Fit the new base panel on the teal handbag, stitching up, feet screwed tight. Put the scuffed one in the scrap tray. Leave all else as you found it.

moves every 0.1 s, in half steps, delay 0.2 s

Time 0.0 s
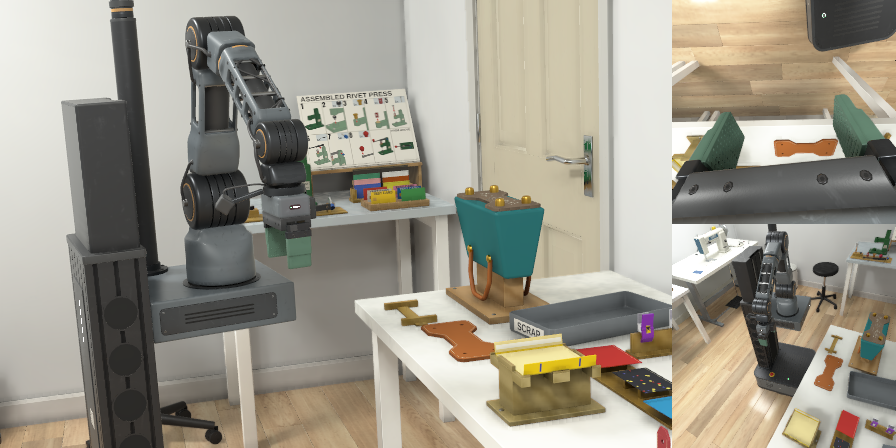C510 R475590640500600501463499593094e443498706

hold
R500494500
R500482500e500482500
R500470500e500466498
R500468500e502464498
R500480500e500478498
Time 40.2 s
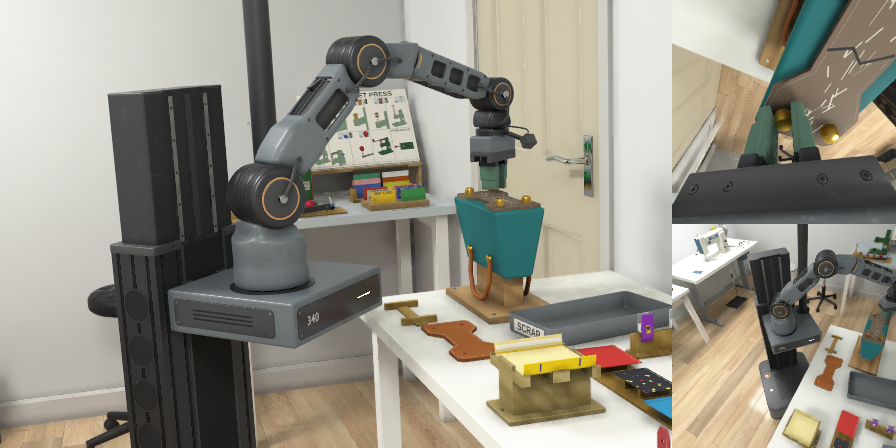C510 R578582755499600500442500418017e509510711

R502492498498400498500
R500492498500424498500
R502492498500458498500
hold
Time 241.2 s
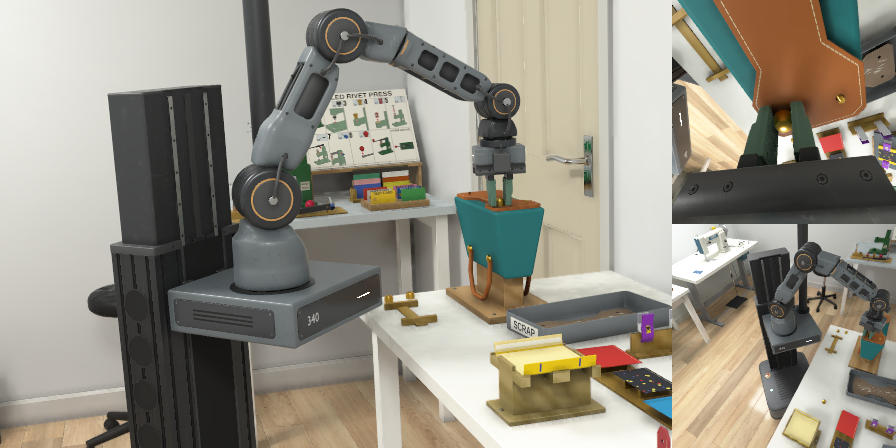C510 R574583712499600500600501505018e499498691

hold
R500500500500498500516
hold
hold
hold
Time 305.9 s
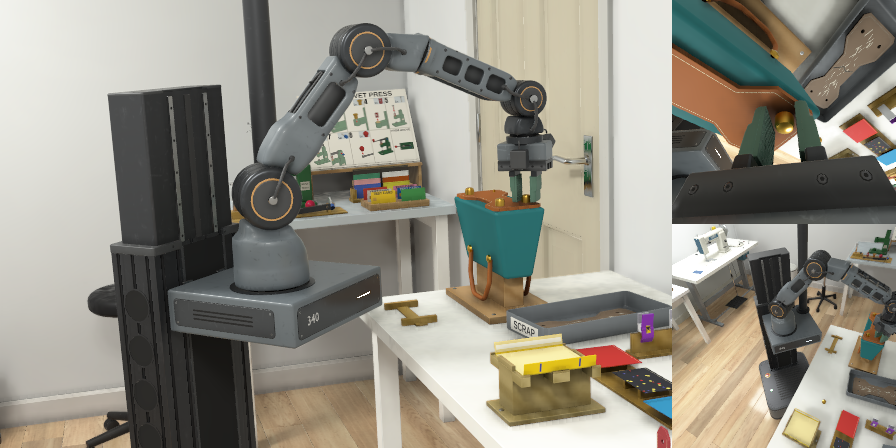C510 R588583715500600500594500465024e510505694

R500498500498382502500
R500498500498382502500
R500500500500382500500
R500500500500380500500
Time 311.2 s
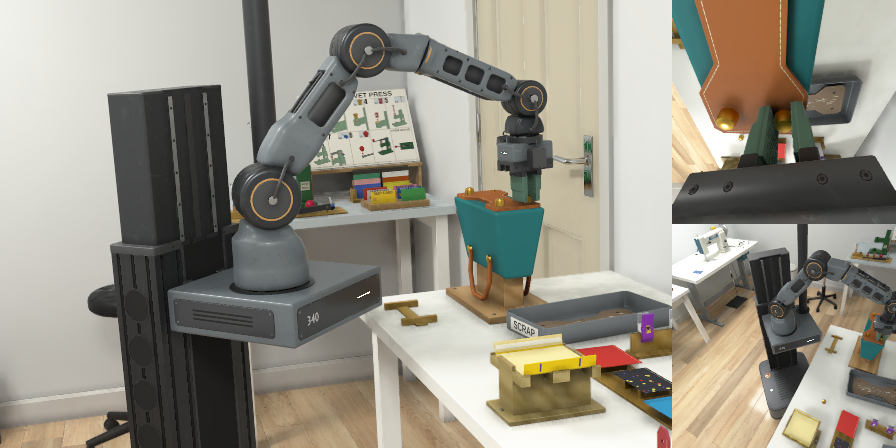C510 R588583715499600500598501521017e510505694

R500502500500618498500
R500502500500614498500
R500502500500598498500
R500502500500576498500
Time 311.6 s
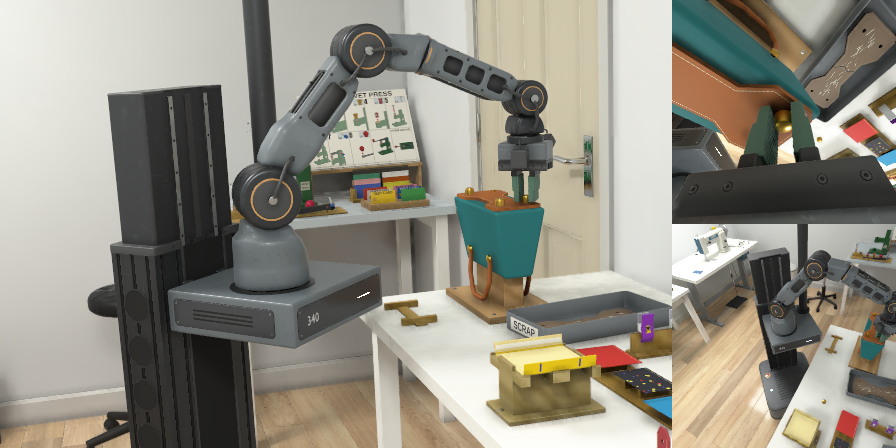C510 R588583715499600500578501437017e510505694

R500502500500544498500
hold
hold
hold
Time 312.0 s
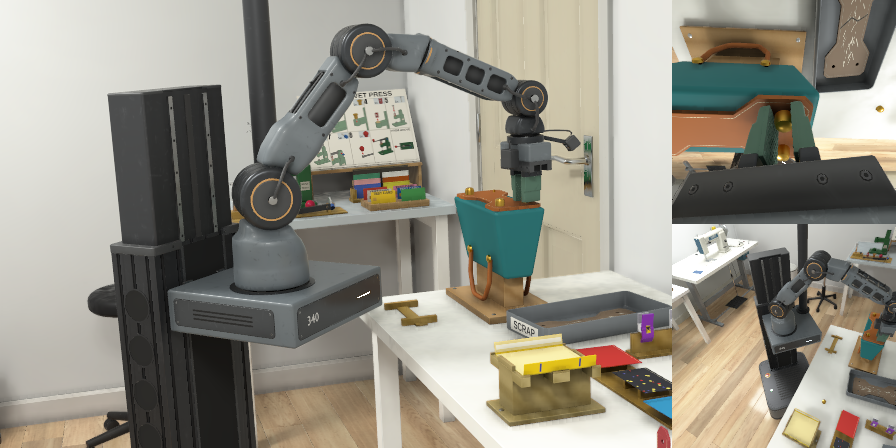C510 R588583715499600500541501409017e510505694

R500502500500496498510
R500502500500494498507
R500502500500492498500
R500502500498488500500
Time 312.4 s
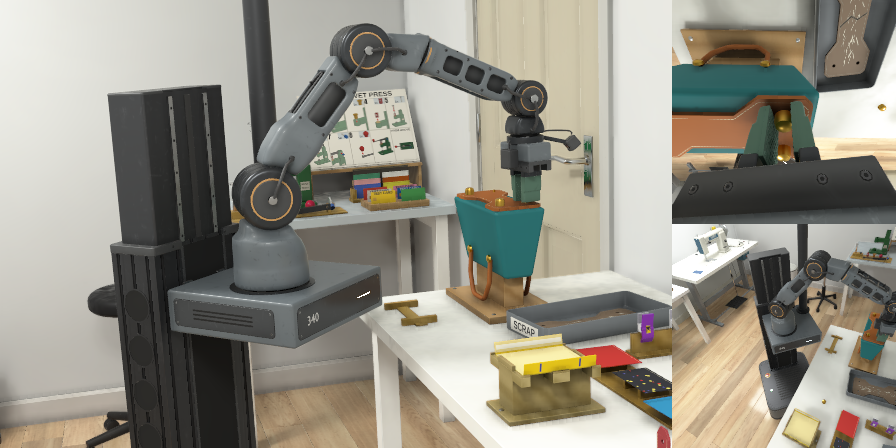C510 R588583715500600500542501409017e510505694

R500500500498466500500
R500498500500438500500
R500498498500410500500
R500500498500390500500
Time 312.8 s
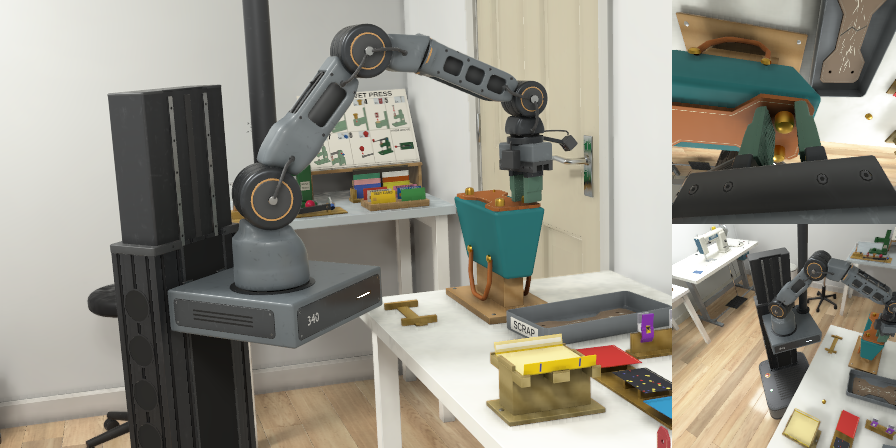C510 R588583715500600500558500419024e510505694

R500500500500382500500
R500500500500382500500
R500500500498382500500
R500500500498380500500
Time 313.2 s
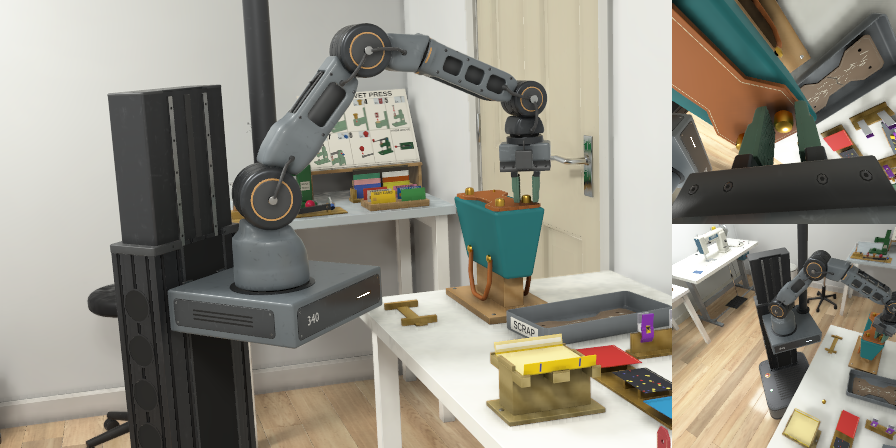C510 R588583715500600500599500487024e510505694

R500500500500380500500
R500500500500380500500
R500500500498382500500
R500500500498382500500
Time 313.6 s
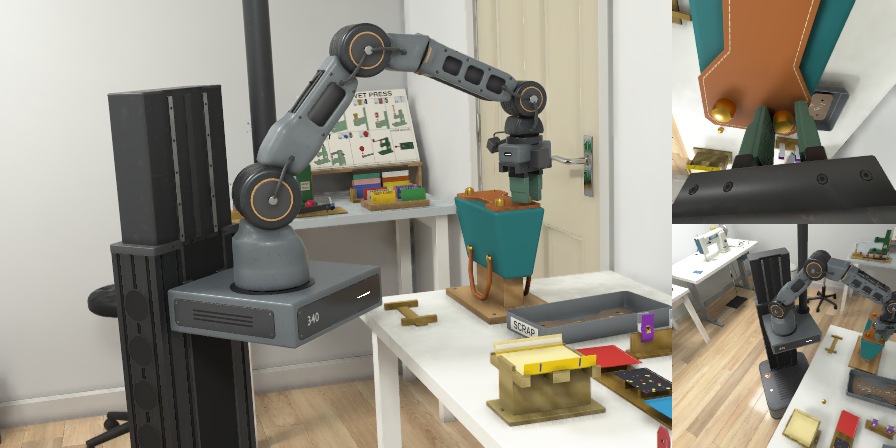C510 R588583715500600500564499577024e510505694

R500500500498382502500
R500498498498380502500
R500500500498380500500
R500500500500380500500
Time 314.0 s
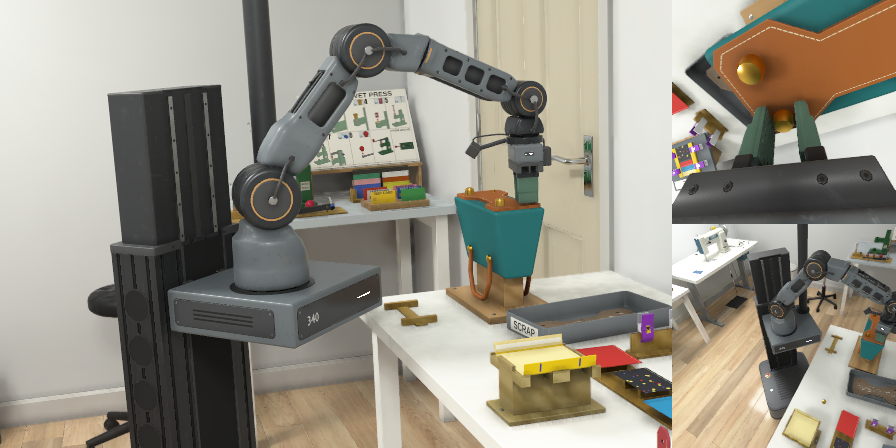C510 R588583715500600500492500600024e510505694

R498500500500382500500
R500500498498382500500
R500500500498382500500
R500500500498380502500
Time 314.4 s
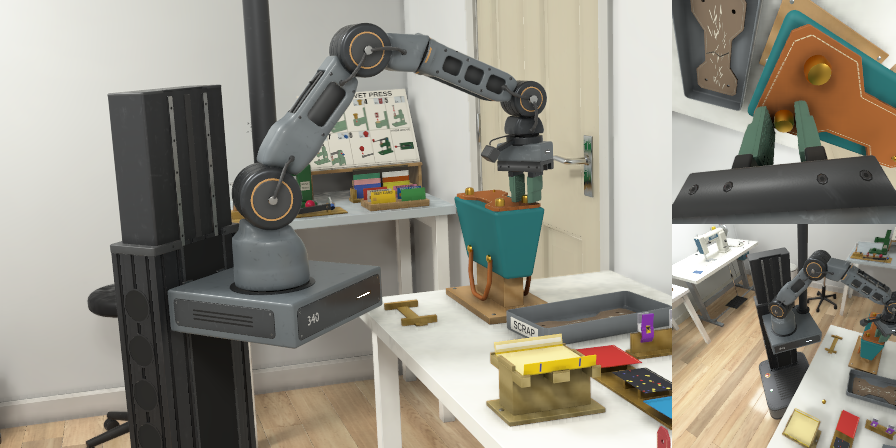C510 R588583715500600500417500556024e510505694

R500500500498380502500
R500500500500382500500
R500500500500382500500
R500498500498382500500
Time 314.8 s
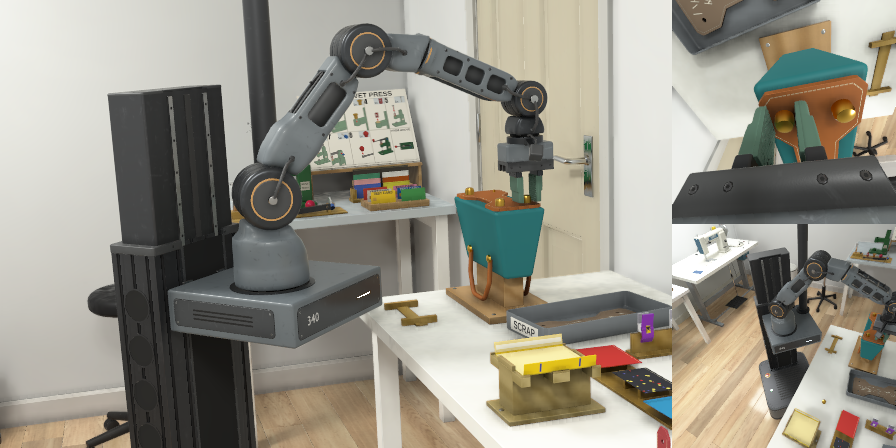C510 R588583715500600500409500459024e510505694

R500500500498380500500
R500500500500384500500
R500500498500400500500
R500500498500424500500
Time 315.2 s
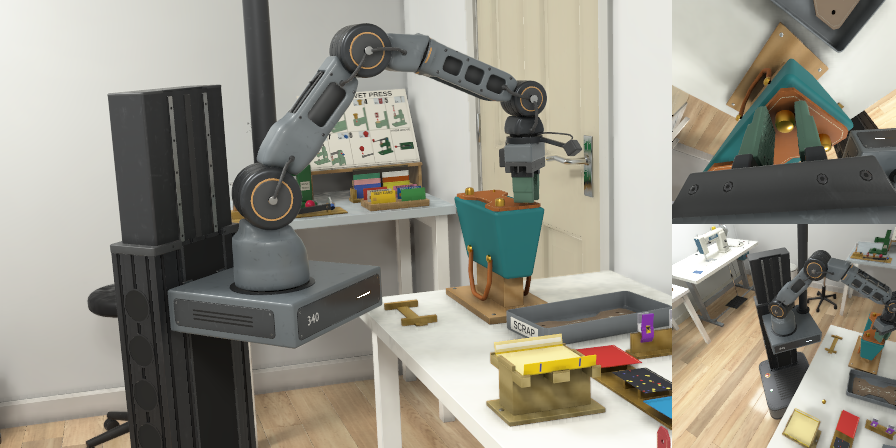C510 R588583715500600500474500404024e510505694

R500500500500458500500
R500500500500486500500
hold
hold
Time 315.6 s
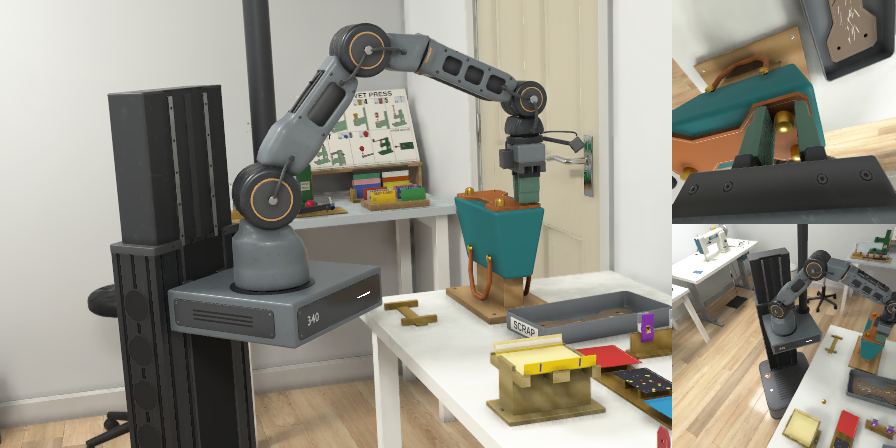C510 R588583715500600500510500400024e510505694

R500498500500504500476
R500498500500506500500
R500498500500506500500
R498500500500512500500
R500500500500534500500
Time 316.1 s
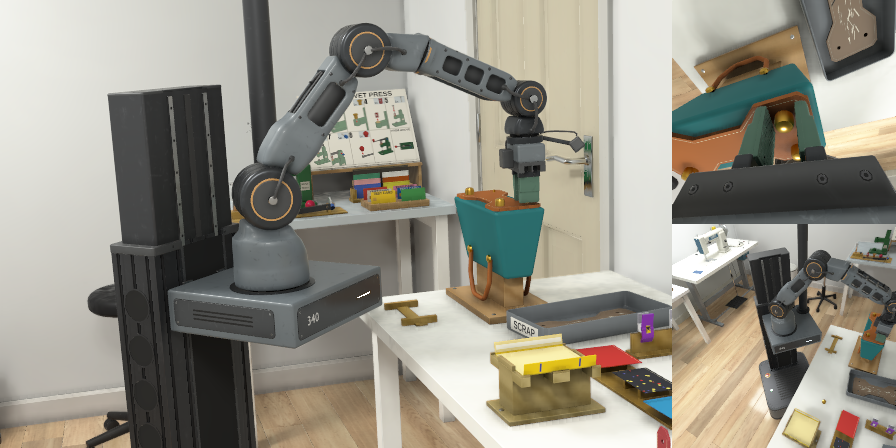C510 R588583715500600500507500400024e510505694

R500500500500560500500
R500500500500588500500
R500500500502608500500
R500500500502618500500
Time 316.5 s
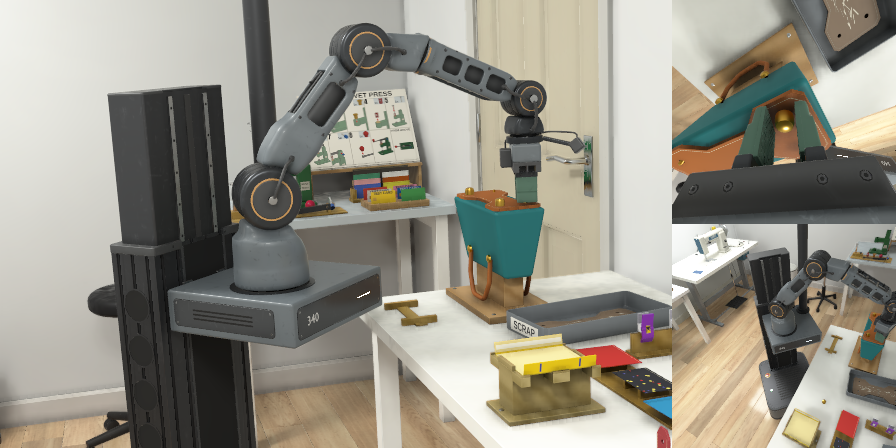C510 R588583715500600500482500402021e510505694

R500500500502620500500
R500500500502618498500
R500500500502618498500
R500500502502620498500
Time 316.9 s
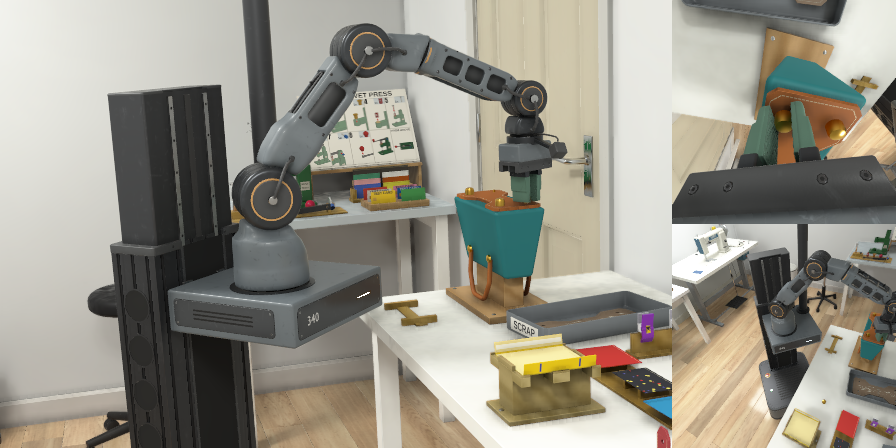C510 R588583715499600500414499449017e510505694

R500500502502620498500
R500500502502618496500
R500500502502618496500
R502500500500618496500
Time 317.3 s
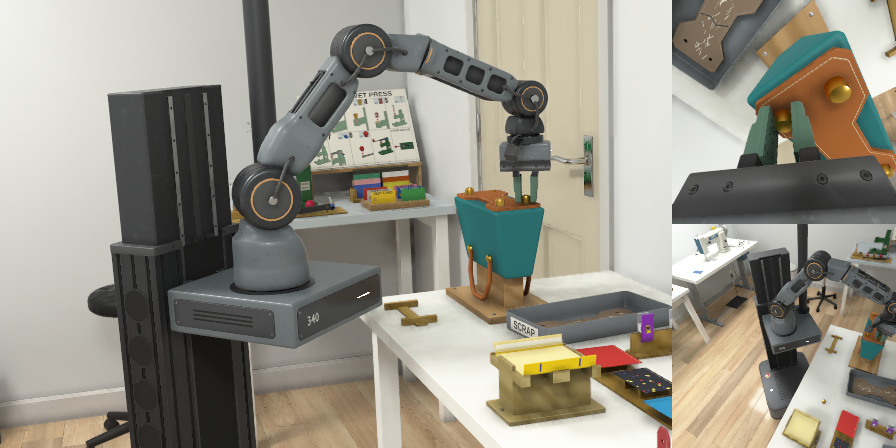C510 R588583715499600500411499545017e510505694

R502500500500620498500
R502500500500620498500
R502500500500618496500
R502500500500620496500
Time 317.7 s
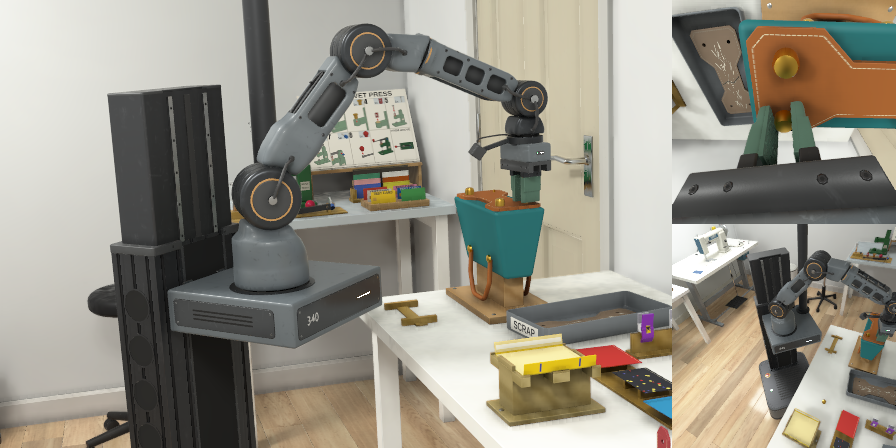C510 R587583715499600500469499595017e510505694

R502500500500620498500
R502500500500618498500
R502500500500618498500
R500500500500620498500
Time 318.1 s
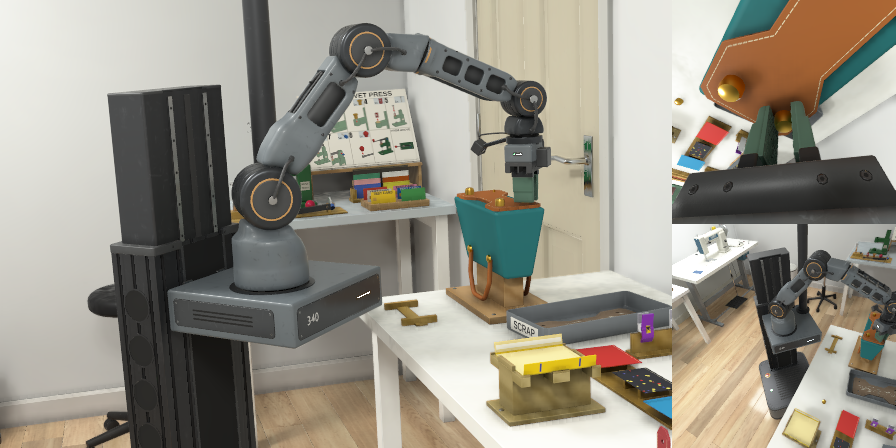C510 R587583715500600500554500584017e510505694

R500500500502620498500
R500500500502620498500
R500502500502620498500
R500502500502618498500
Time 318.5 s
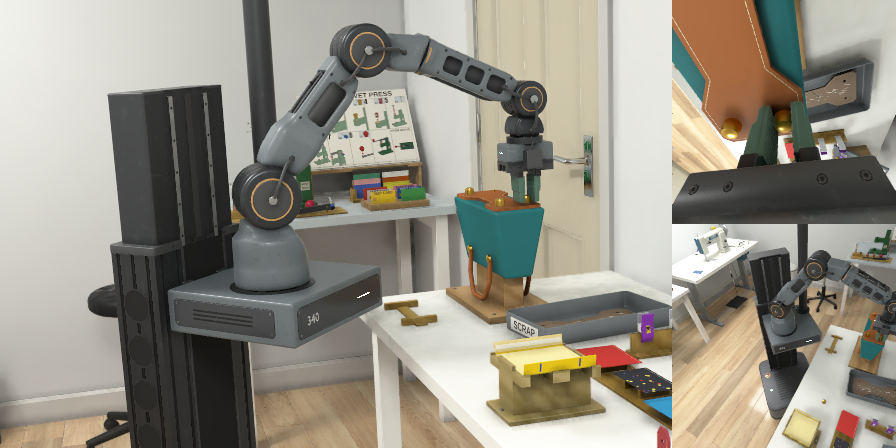C510 R588583715499600500599501510017e510505694

R500502500502616498500
R500502500500598498500
R500500500500576498500
R500500500500544498500
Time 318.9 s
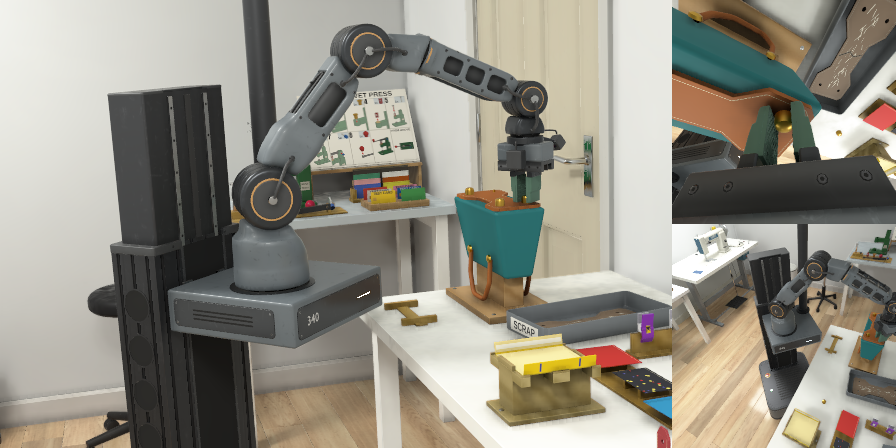C510 R588583715499600500570501429017e510505694

hold
hold
hold
R500500500500496498510
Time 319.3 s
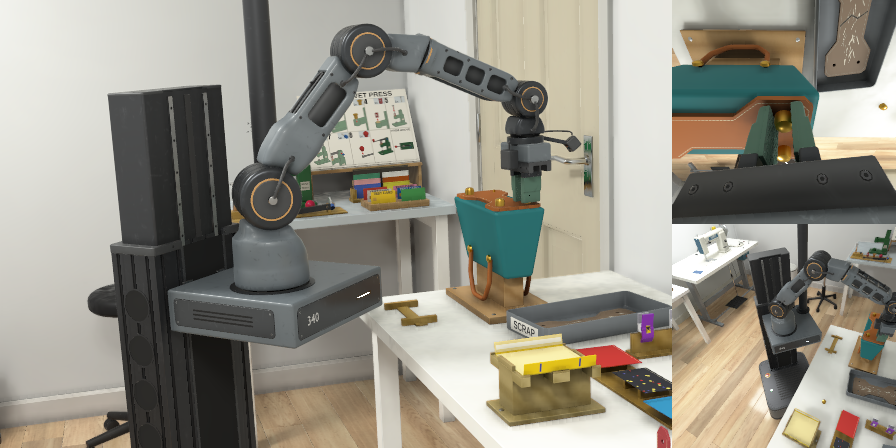C510 R588583715499600500541501409017e510505694

R500500500500494498507
R500500500500494498500
R500500500498488498500
R500500500498466500500
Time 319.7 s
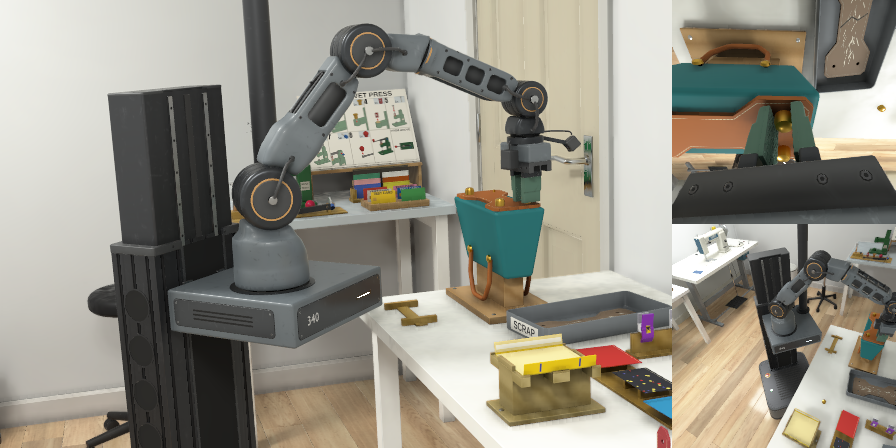C510 R588583715499600500543501410020e510505694

R500500500500438500500
R500500498500412500500
R500500498500392500500
R500500500498382500500
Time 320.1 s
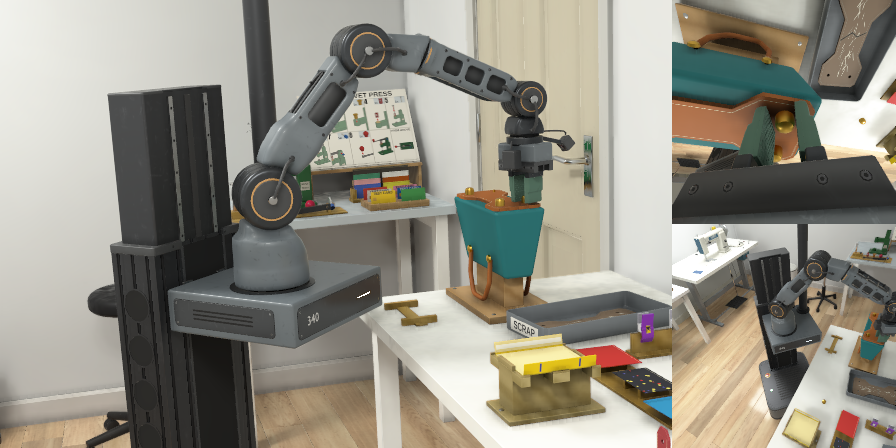C510 R588583715500600500571500429024e510505694

R500500500498380500500
R500498500500382502500
R500500500500382502500
R500500500498382500500
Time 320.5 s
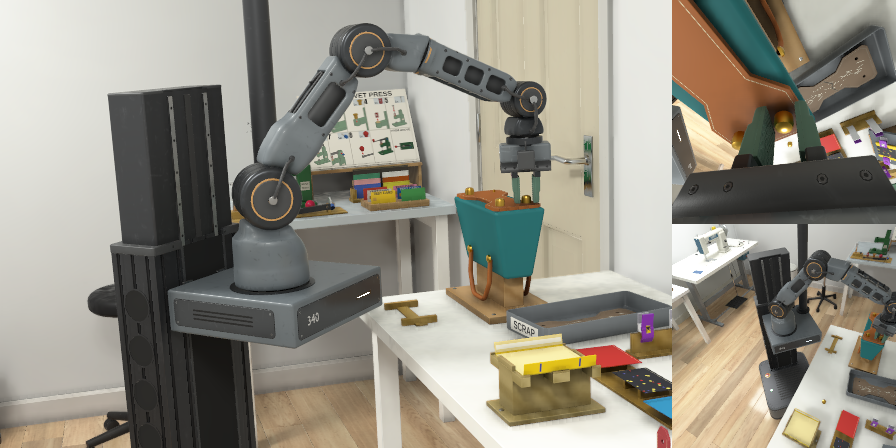C510 R588583715500600500600500510024e510505694

R500500500498380500500
R500500500500380500500
R500500498500382502500
R500500498498382500500
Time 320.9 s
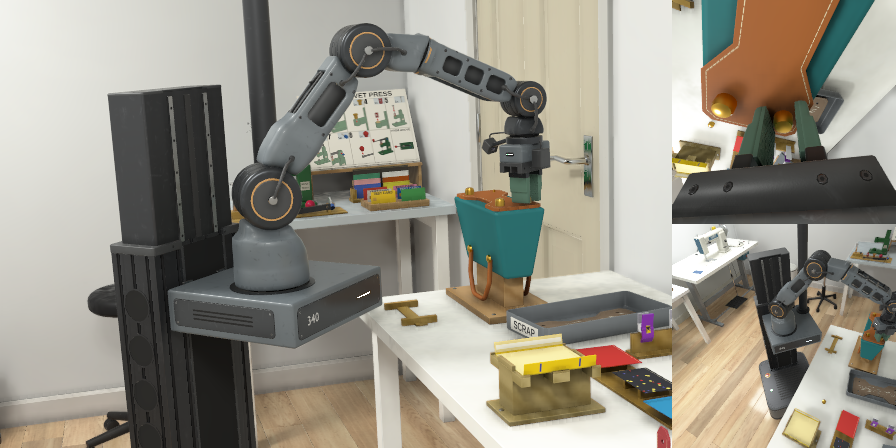C510 R588583715500600500555500584024e510505694

R500500500498380500500
R500500500498380500500
R500500500500382500500
R500500500500382502500
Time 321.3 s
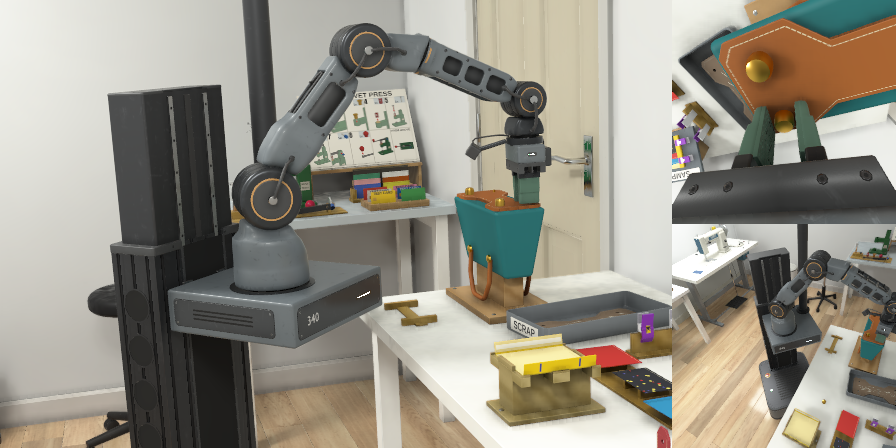C510 R588583715500600500480500598024e510505694

R500498500498380502500
R500500500498380500500
R498500500500380500500
R498500500500382500500
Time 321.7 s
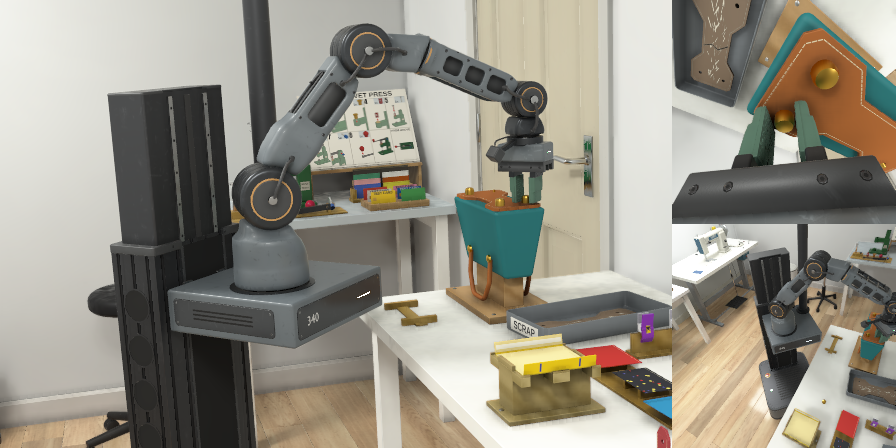C510 R588583715500600500406500535024e510505694

R500500500498382500500
R500500500498380500500
R500500500498380500500
R500500498500382500500
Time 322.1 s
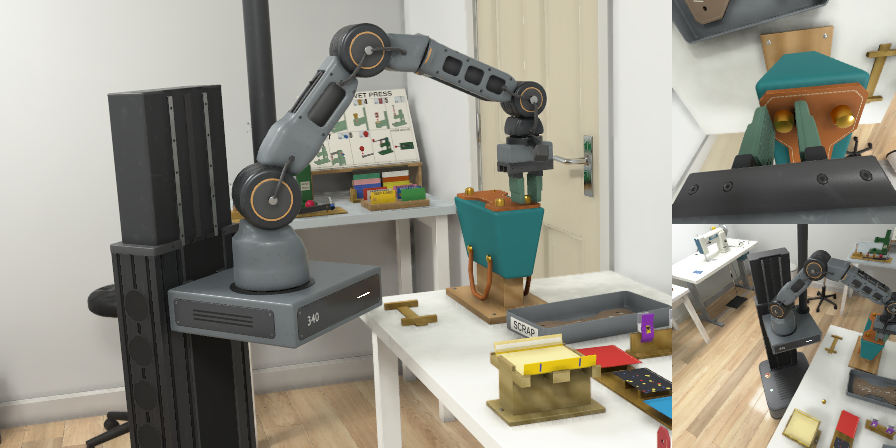C510 R588583715500600500414500449024e510505694

R500498500500386500500
R500498500498400500500
R500500500498422500500
R500500500500458502500
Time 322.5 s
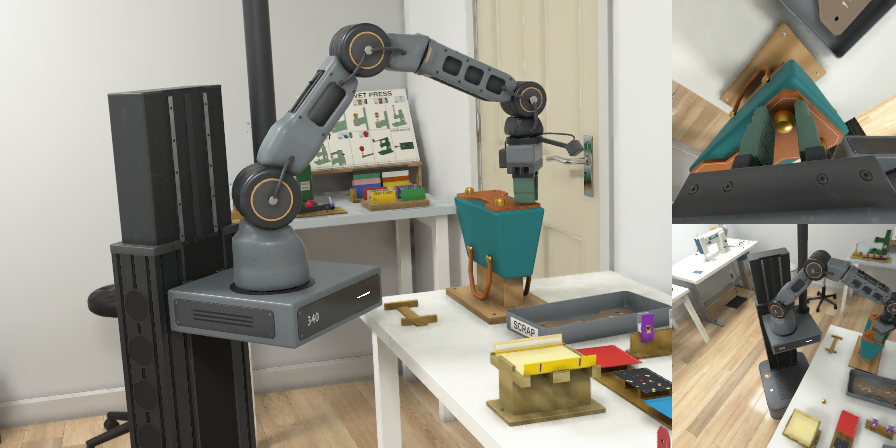C510 R588583715500600500483500401024e510505694

R500500500500486500500
R500500500500498500500
hold
hold
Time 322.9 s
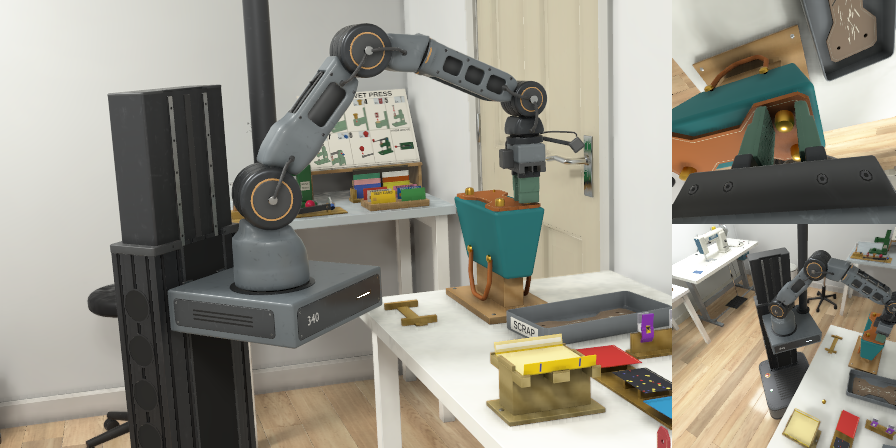C510 R588583715500600500510500401024e510505694

R500500498500504500475
R500500498500506500500
R500500498500508500500
R500500500500512500500
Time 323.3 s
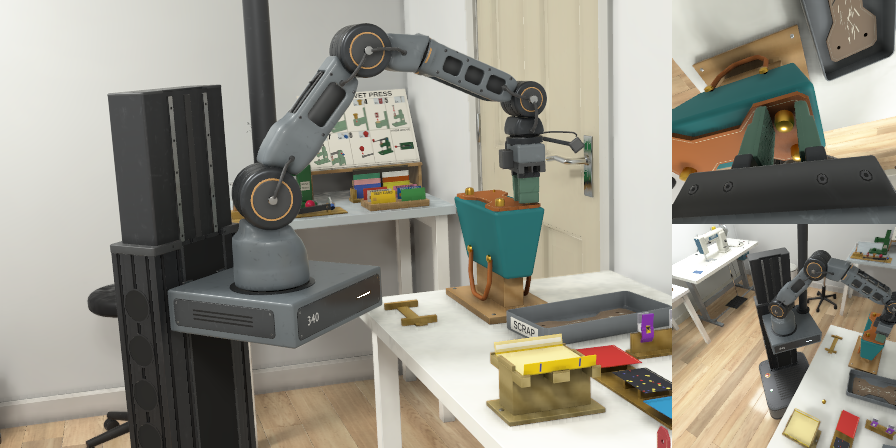C510 R588583715500600500509500400024e510505694

R500500500500534500500
R500500500500560500500
R500500500502588498500
R500500500502608498500
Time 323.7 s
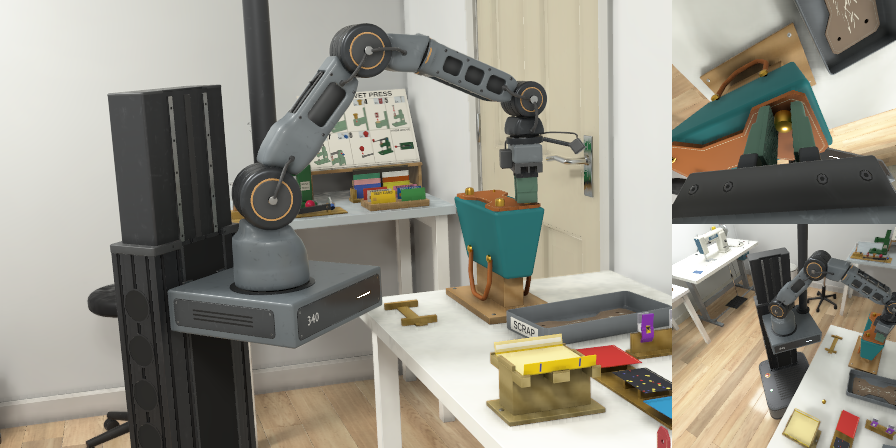C510 R588583715500600500482500402017e510505694

R500500500502616500500
R500500500502618500500
R500500500502618498500
R500500500502618498500
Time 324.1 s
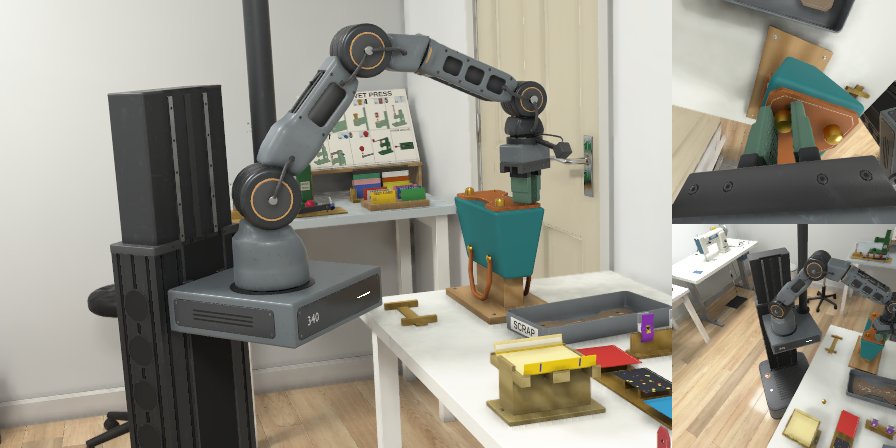C510 R588583715500600499421499439017e510505694

R500500500502618498500
R500500500502618496500
R500500500502618496500
R500500500500618496500
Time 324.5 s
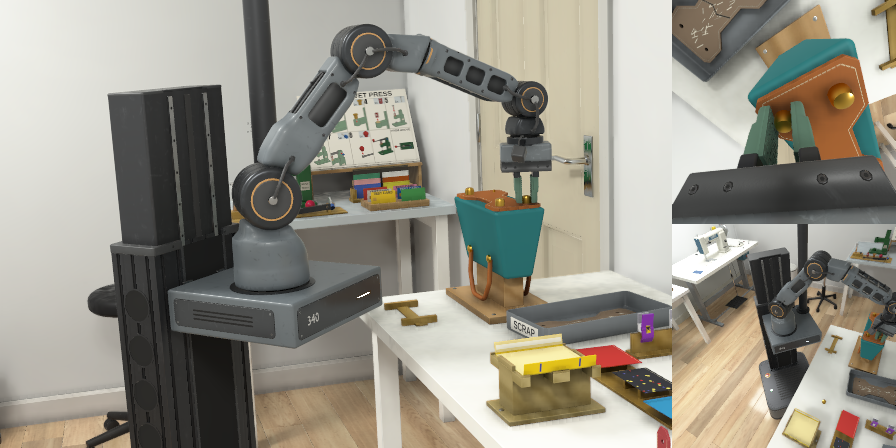C510 R588583715499600500406499534017e510506694

R500500500500618498500
R500500500500618498500
R500500500500618498500
R500500500500618498500
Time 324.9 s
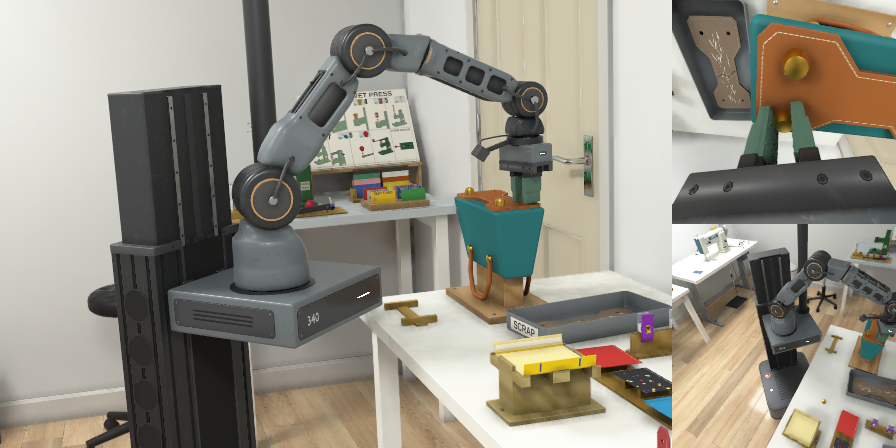C510 R588583715499600500456499590017e510505694

R500500500500618498500
R500500500500618498500
R500500500500618498500
R500500500500618498500
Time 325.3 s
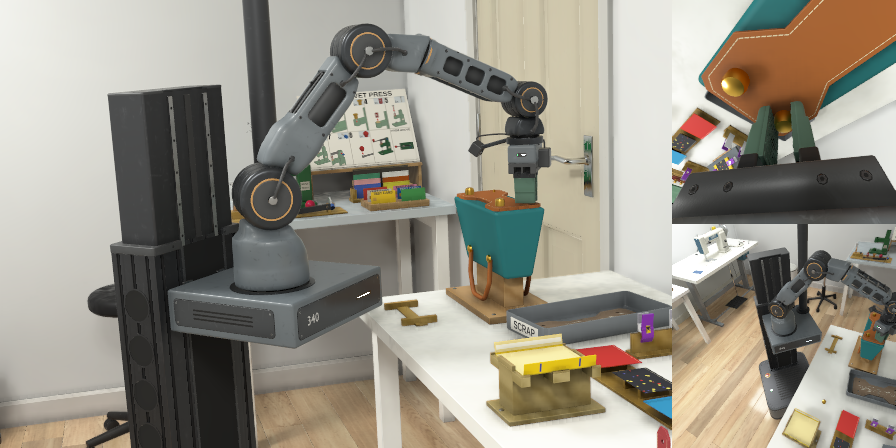C510 R588583715499600500552500585017e510505694

R500500500500618498500
R500500500500618498500
R500500500500618498500
R500500500500618498500
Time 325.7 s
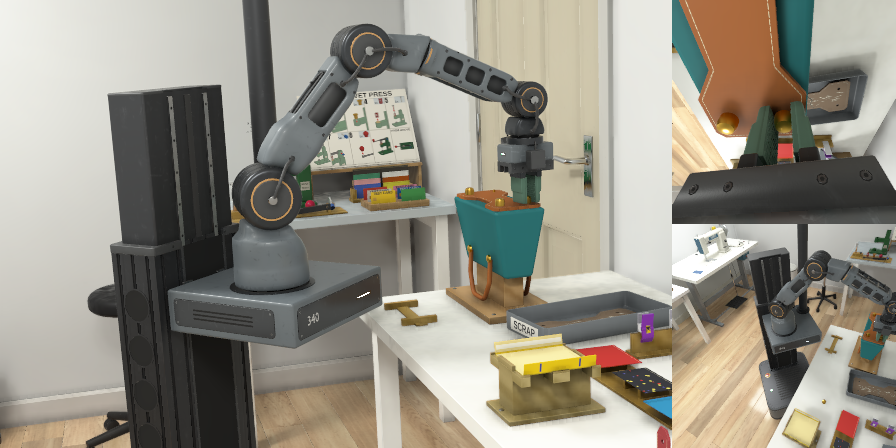C510 R588583715499600500599501513017e510506694

R500500500500618496500
R500500500500616496500
R500500500500598496500
R500500500500576498500
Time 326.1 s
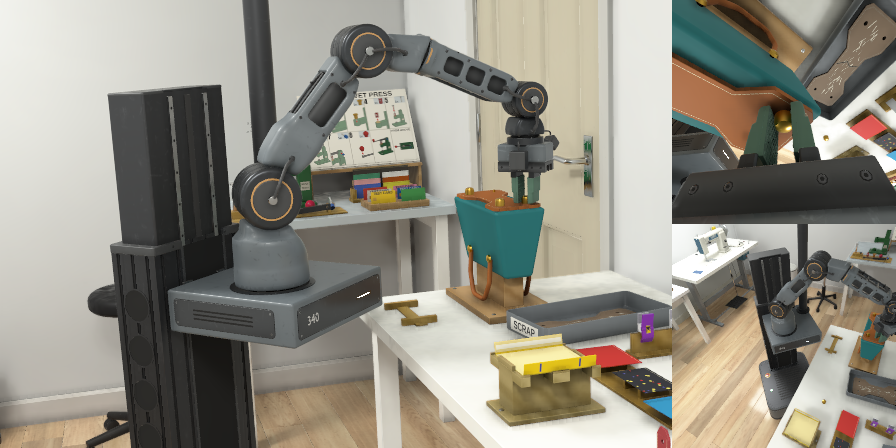C510 R588583715499600500573501432017e510506694

R500500500500548498500
R500500500500524498500
hold
hold
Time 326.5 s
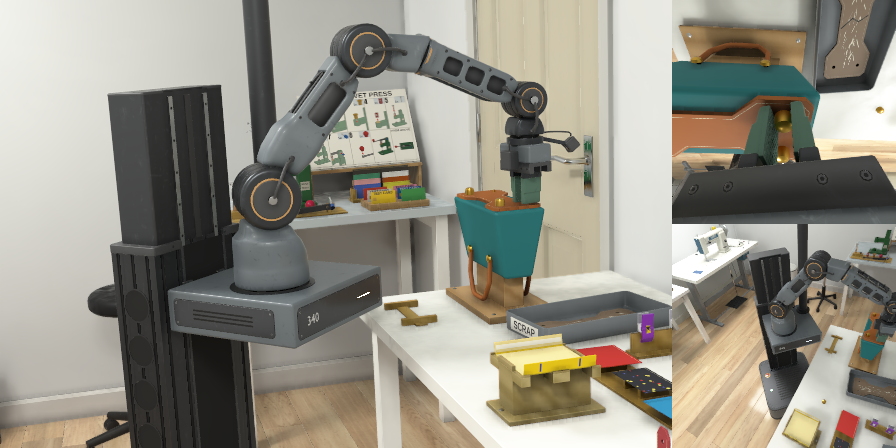C510 R588583715499600500541501409017e510505694

R500500500498498498510
R500500500498494498507
R500500500500492498500
R500500500500488498500
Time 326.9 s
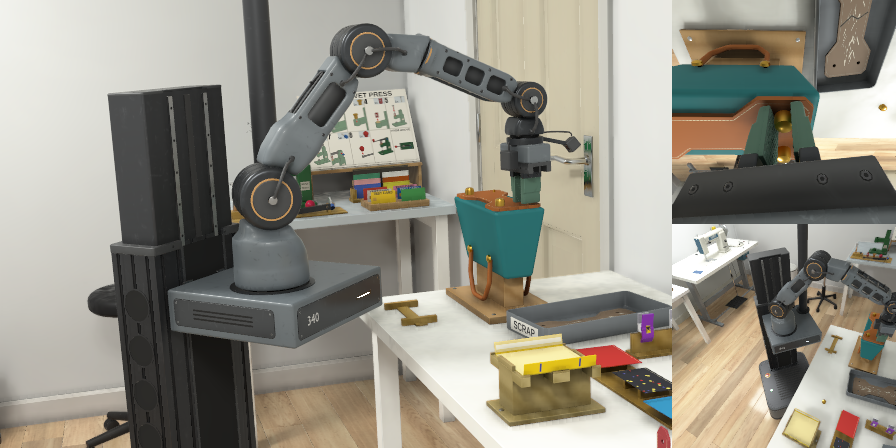C510 R588583715500600500542500409017e510505694

R500500500498470500500
R500500500498446500500
R502500500500422500500
R500500498500406500500
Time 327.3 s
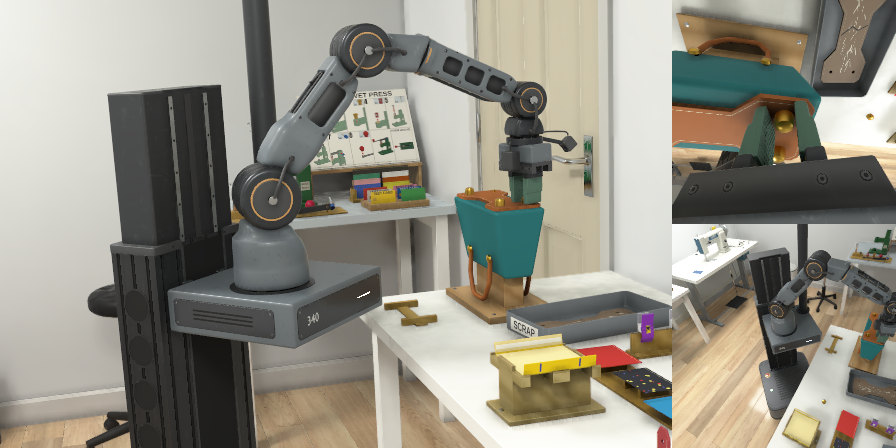C510 R588583715500600500557500418024e510505694

R500500498498398500500
R500500500498396500500
R500500500500396500500
R500500500500394500500
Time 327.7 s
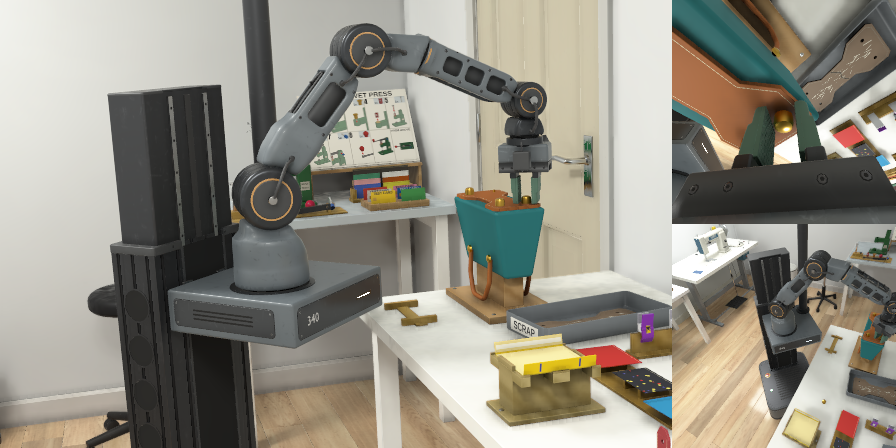C510 R588584715500600500599500484024e510505694

R500498500500394500500
R500498500498398500500
R500500500498414500500
R500500500500434502500
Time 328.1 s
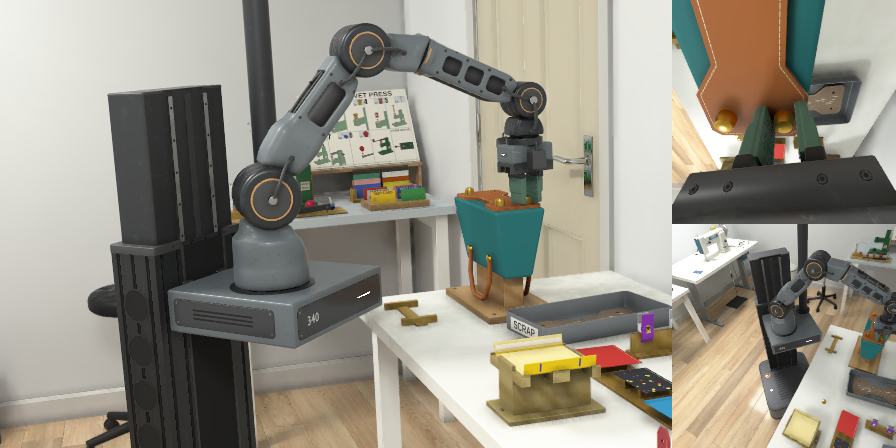C510 R588583715500600500586500551024e510505694

R500500500500462502500
hold
hold
R500500500500504500476
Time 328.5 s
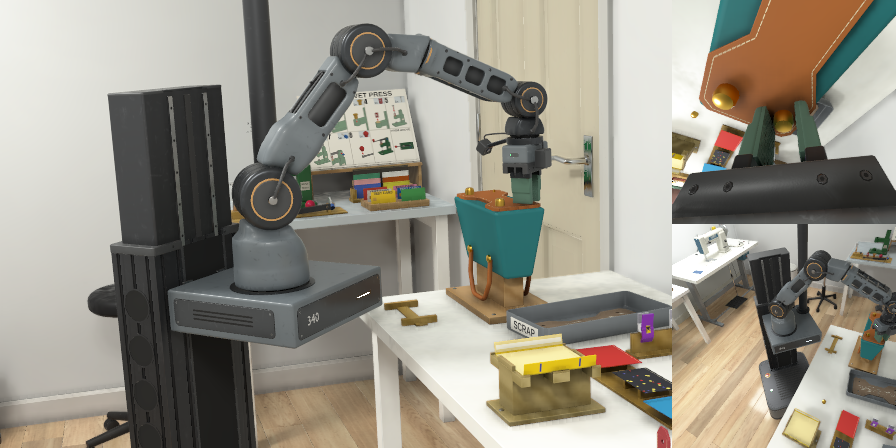C510 R588583715500600500559500581024e510505694

R500500500500506498500
R500500498500508498500
R500500498500512500500
R500500500500530500500
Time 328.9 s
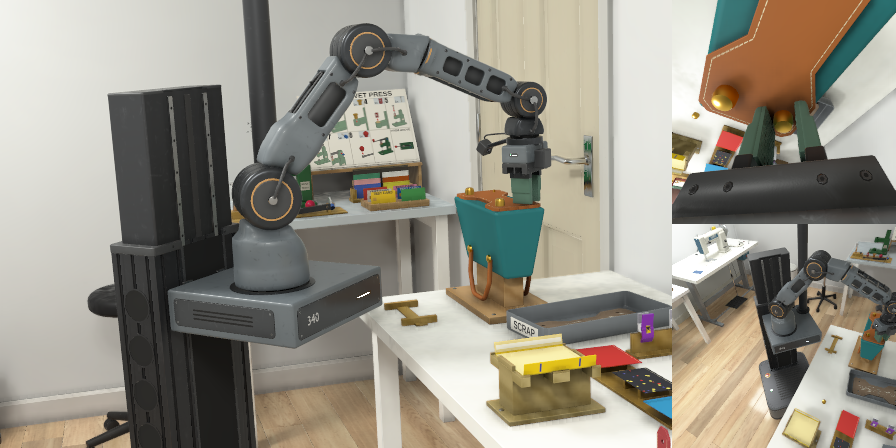C510 R588583715500600500562500579022e510505694

R500500500500552500500
R500500500502576500500
R500500500502592500500
R500500500502600500500
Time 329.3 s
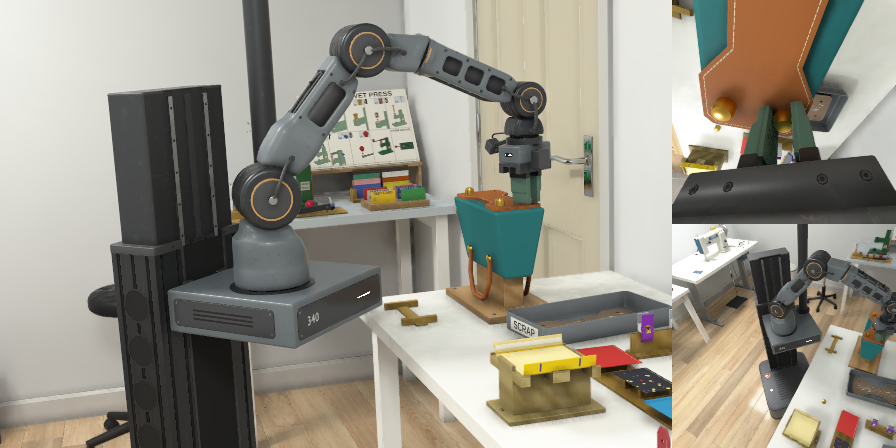C510 R588583715500600500586500551018e510505694

R500500500502602500500
R500500500502604498500
R500500500502598498500
R500500500502574498500
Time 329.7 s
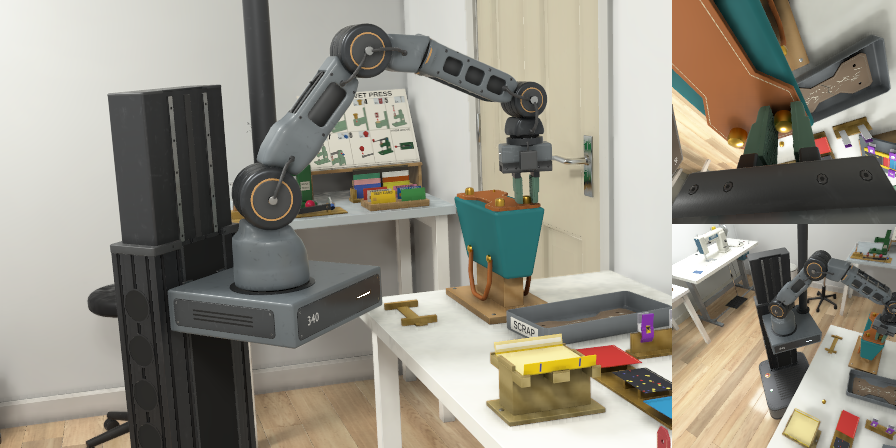C510 R588584715499600500598500478018e510505694

R500500500502550498500
R500500500500538498500
R500500500500536498500
R500500500500536498500
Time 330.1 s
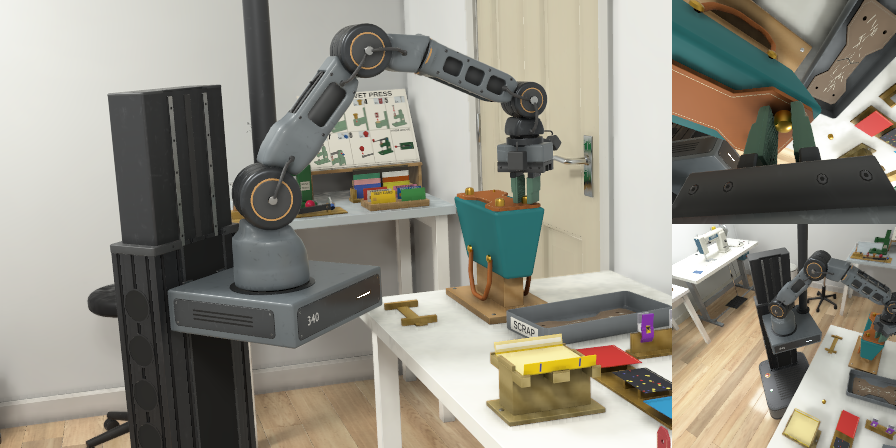C510 R588584715500600500579500439018e510505694

R500500500500534498500
R500500500500530498500
R500500500500490500500
hold
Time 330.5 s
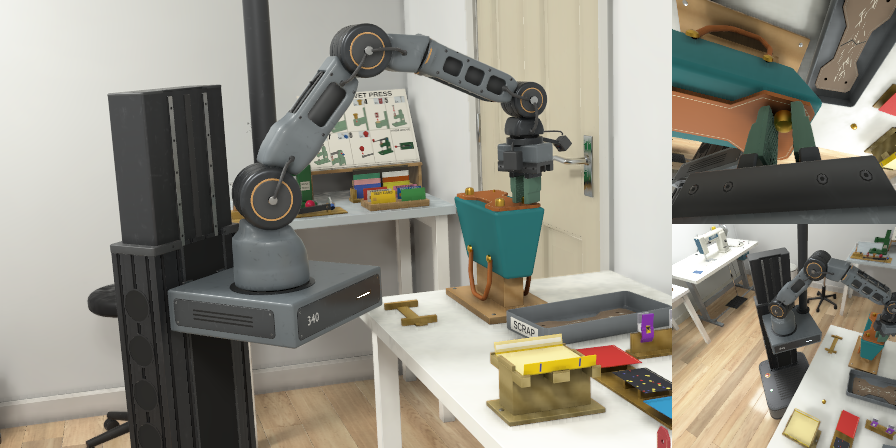C510 R588584715500600500564500423018e510505694

hold
hold
hold
R500500500500498500516
hold
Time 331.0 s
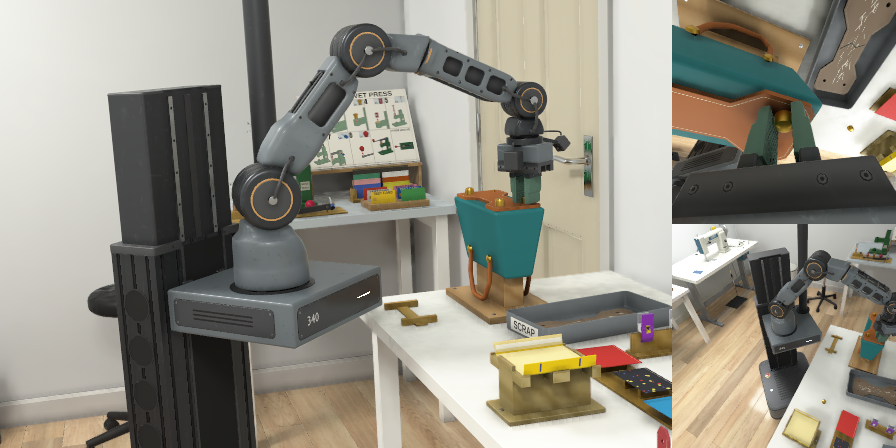C510 R588584715500600500569500428018e510505694

hold
hold
hold
hold
R500490498500498500500
